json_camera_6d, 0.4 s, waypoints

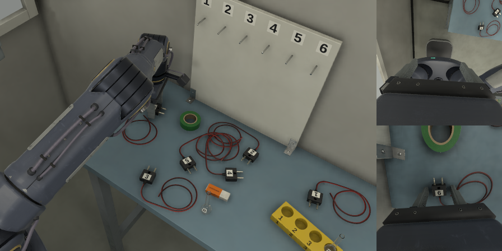R -99 -56 1131, -5 64 77, -29 73 -62, 55. L -401 -155 705, -5 64 77, 86 42 -30, 110. Camera 853, 4 -64 -77
{"right": {"position": [-0.099, -0.056, 1.131], "rotation": [0.957, 0.249, -0.148, -0.285, 0.727, -0.625], "gripper": 0.055}, "left": {"position": [-0.401, -0.155, 0.705], "rotation": [0.507, -0.646, 0.571, 0.861, 0.415, -0.295], "gripper": 0.110}}

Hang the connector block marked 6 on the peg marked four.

{"right": {"position": [-0.099, -0.056, 1.131], "rotation": [0.958, 0.242, -0.152, -0.283, 0.727, -0.626], "gripper": 0.000}, "left": {"position": [-0.401, -0.155, 0.705], "rotation": [0.507, -0.646, 0.570, 0.861, 0.415, -0.295], "gripper": 0.110}}
